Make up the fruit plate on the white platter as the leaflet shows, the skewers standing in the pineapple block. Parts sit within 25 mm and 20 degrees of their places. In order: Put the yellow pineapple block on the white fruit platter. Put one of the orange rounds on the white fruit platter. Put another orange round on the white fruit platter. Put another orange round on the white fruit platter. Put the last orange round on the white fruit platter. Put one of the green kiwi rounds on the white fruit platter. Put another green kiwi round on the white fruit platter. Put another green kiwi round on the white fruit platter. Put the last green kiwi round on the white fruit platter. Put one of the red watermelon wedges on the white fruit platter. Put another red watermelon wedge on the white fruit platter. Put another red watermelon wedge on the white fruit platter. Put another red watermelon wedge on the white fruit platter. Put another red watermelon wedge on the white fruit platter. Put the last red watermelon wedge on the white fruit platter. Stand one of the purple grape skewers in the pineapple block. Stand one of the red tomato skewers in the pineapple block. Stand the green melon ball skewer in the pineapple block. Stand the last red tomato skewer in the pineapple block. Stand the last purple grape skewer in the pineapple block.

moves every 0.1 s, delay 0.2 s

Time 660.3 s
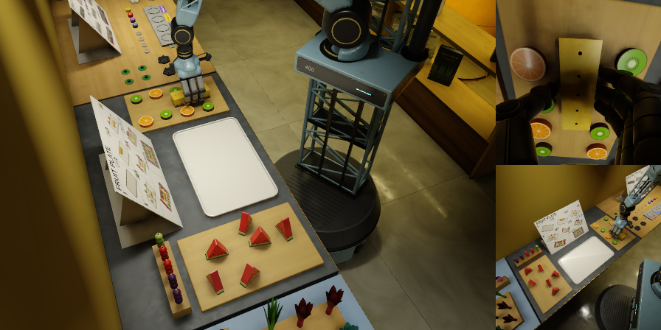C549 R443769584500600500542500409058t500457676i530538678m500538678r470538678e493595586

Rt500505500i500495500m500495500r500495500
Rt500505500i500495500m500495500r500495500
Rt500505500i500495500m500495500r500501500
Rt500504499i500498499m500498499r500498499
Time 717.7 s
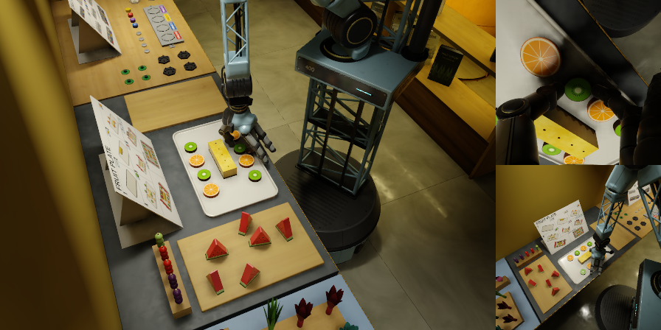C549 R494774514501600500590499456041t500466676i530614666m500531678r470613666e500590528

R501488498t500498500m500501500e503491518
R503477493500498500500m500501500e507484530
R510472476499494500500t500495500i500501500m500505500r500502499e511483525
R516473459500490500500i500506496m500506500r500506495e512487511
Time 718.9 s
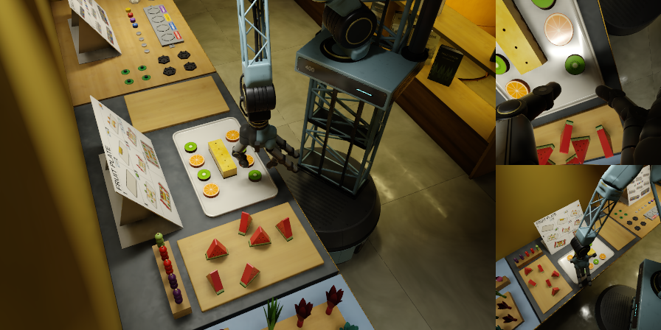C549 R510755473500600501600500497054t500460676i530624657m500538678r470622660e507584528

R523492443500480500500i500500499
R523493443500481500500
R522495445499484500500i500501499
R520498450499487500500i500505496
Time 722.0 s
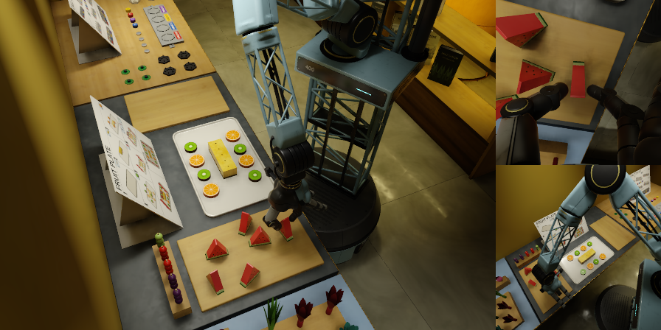C549 R528762425500600500584500554028t500472676i530621660m500524678r470621660e503606497

Rt500504500m500495500
Rt500504500m500495500
Rt500500501m500498499
Rt500502499i500501499m500494497r500502499
Ri500498501r500499501
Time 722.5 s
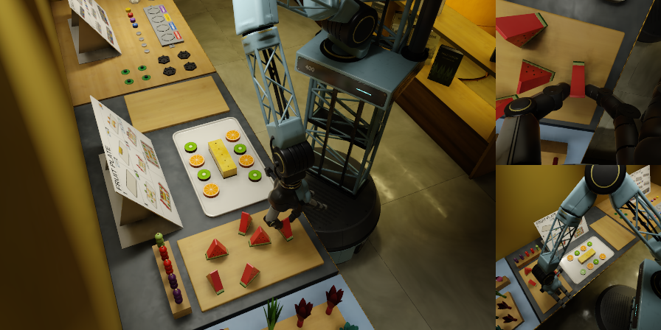C549 R528762425500600500584500554019t500476676i530621660m500519679r470621660e503606497

Rt500504498i500497503m500494498r500497503
R500498501i500497502r500495504
R498489505500503500500i500499501
R496480510500508500500t500504499r500496503
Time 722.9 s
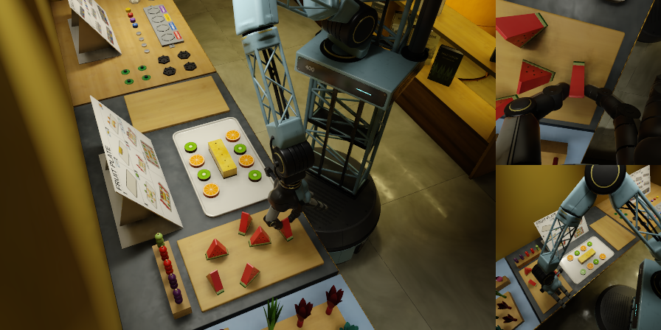C549 R528762425500600500584500554018t500476676i530617664m500518678r470620661e503606497

R494480517500516500500i500496503r500496503
R492485523500523500500i500499501r500496503
R490491524500527500500
R490495523500528500500i500500499r500497502
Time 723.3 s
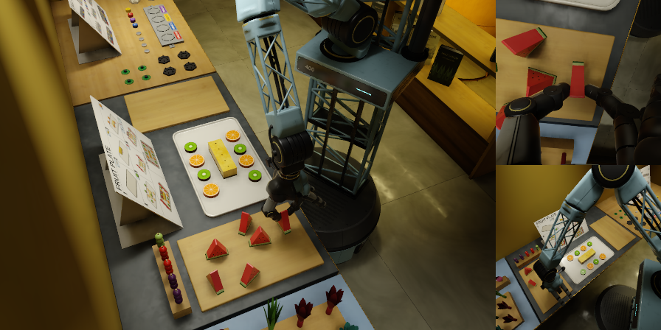C549 R527755429500600500591500542018t500476675i530616665m500518678r470615665e505600502

R492498521501528500500
R493499521501528500500
R492500520501528500500i500495503r500498501
R492500520501528500500e508490507
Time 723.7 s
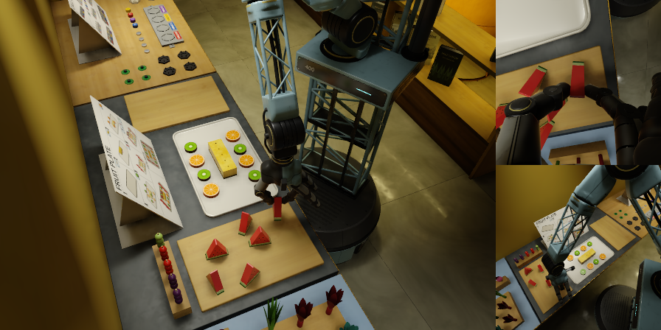C549 R523753439500600500600500501018t500476675i530613666m500518678r470612667e510591507

R492501519500528500500
R492501520500528500500i500497502r500498501
R492501521500528500500
R492503521501528500500
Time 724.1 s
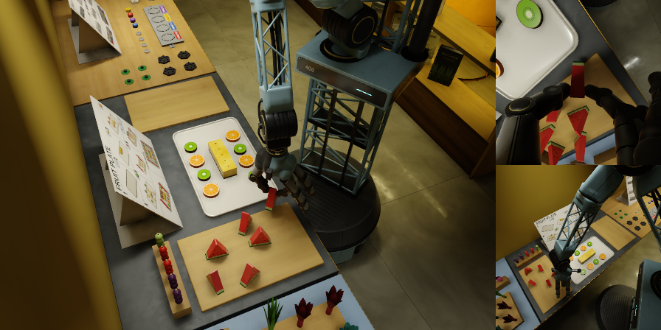C549 R520753448500600500591500459018t500476675i530609668m500518678r470610669e515586510

R491505522501528500500
R491507523500527500500
R491512524500525501500
R491517522500521501500
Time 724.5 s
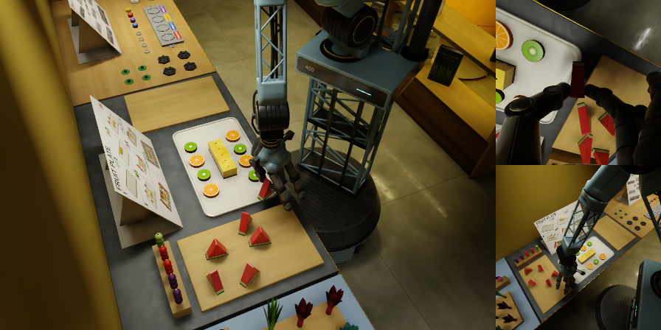C549 R516754457500600500566500424018t500476675i530608669m500518678r470608669e519583511

R495518514501512500500
R498515506500505500500
R499509502
hold
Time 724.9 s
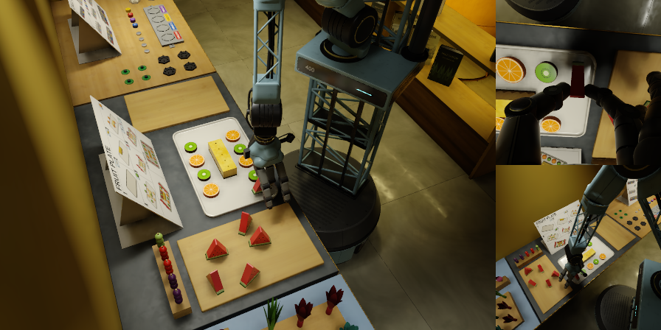C549 R513761466500600500540500408018t500476675i530608669m500518678r470608669e520584507

hold
hold
hold
hold
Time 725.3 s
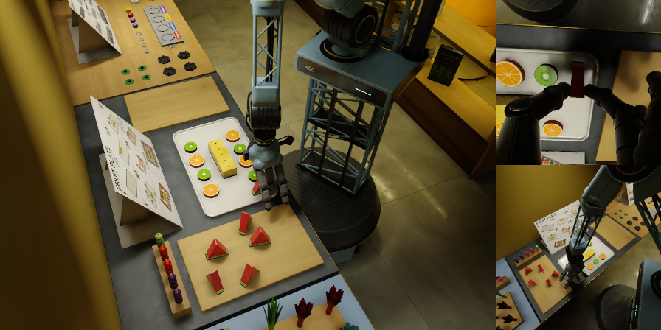C549 R512763466500600500539500408018t500477675i530608669m500518678r470608669e520586505

Rt500502500m500497500
R500499500t500501500m500499500
Rt500499500m500501500
hold
R500499500t500498499m500501499
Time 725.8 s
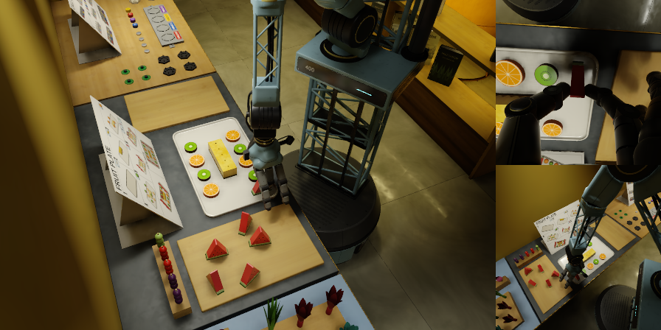C549 R512763466500600500539500408019t500476676i530608669m500519679r470608669e520585505

R500495500t500498500m500501500
R500484500t500495500i500501499m500505500r500501499
R500474498500499500500t500495500i500509494m500507500r500509494
R495468485500493500500i500512492r500513491
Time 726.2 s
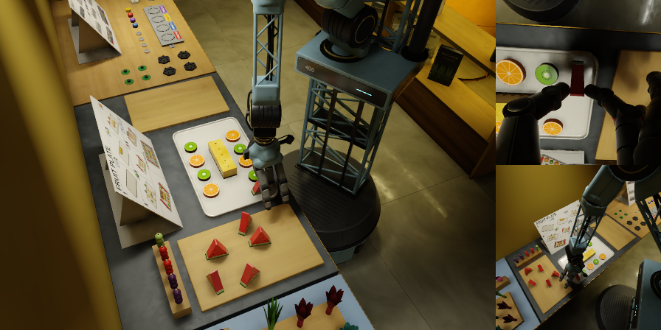C549 R512761466500600500539500408022t500474675i530608669m500520678r470608669e520585506

R490468471500484499500t500498500i500512492r500512491
R486478462500478499500i500509493r500509493
R485490461500474500500t500501500
R486497460500472500500i500503497r500503497
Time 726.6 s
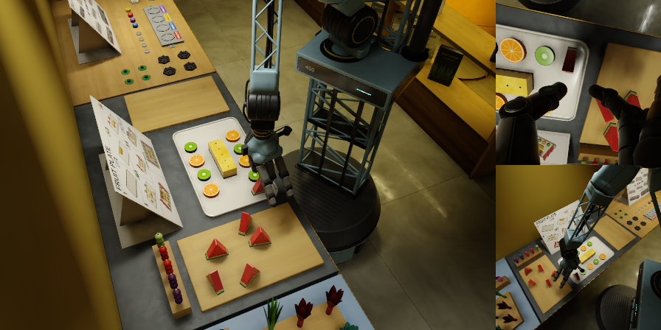C549 R510748458500600500553500415033t500470675i530620661m500526678r470620661e521579516

R487500461500472500500r500501499
R486503461500473500500i500503497
R486506462500475500500
R489511470499482500500e479525489
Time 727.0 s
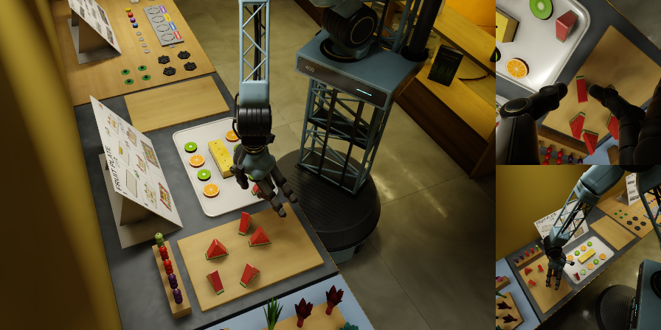C549 R504747441500600501583500445032t500471675i530622660m500527678r470624658e511587514

R493513481499490500500i500504496
R497509492
R500503497
Ri500504496
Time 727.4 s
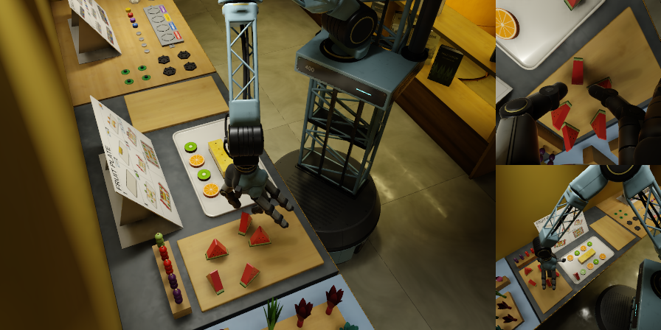C549 R499751430500600501594500466032t500471675i530622659m500527678r470625657e502598509

hold
R500502501i500503497m500498500
R499512502t500504500m500495500
R499522502500501500500
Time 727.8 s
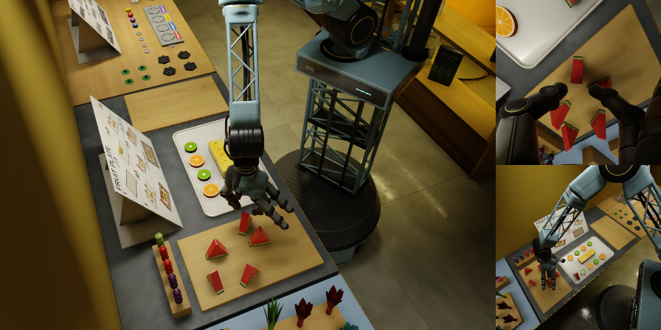C549 R499751429500600500594500465032t500471675i530622660m500527678r470625657e502598508

R499524501m500495500
R500519501t500504500m500495500
R500510501t500504500m500495500
Rm500495500
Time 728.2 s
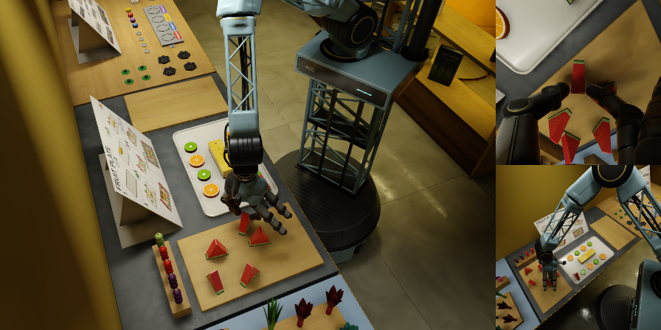C549 R499760430500600501593500464024t500474675i530621660m500521678r470625657e501602505

Rt500499501m500499500
Rt500501499i500502498m500495498r500497502
Rt500502499i500499501r500494505
R500498501t500504499i500497502m500494498r500493506
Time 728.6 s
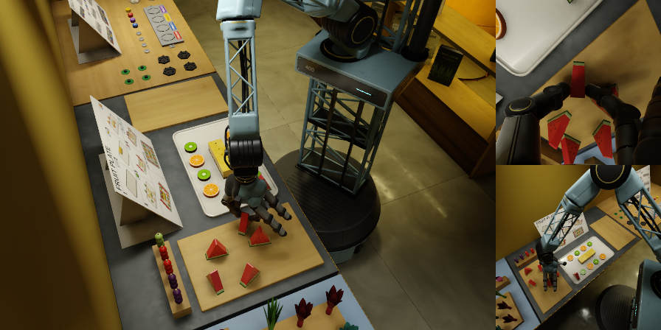C549 R499762430500600500593500464020t500476676i530621660m500519679r470625657e500604504

R500487504500502500500i500497502r500492506
R499476509500506500500i500497502r500492506
R497474520500515500500i500494504r500493505
R496480530500524500500i500493505r500494504
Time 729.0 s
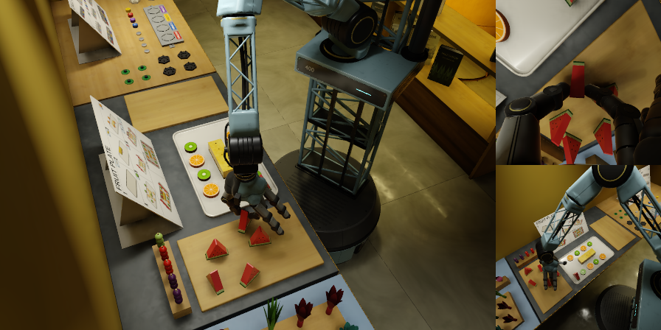C549 R499758431500600500593500462018t500476676i530617663m500518678r470616664e501602505

R495487533500528500500
R495493532500529500500i500495503r500497502
R495500532501529499500
R496507531501527499500
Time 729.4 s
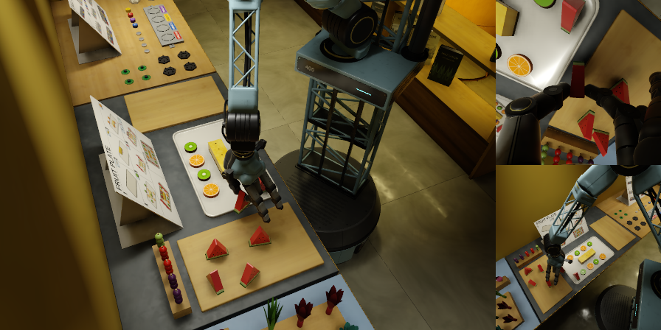C549 R497750444499600500573500432018t500476676i530611668m500518678r470609668e507591513

R496519528500522500500
R497530523501516500500
R498529514501509500500
R499519505
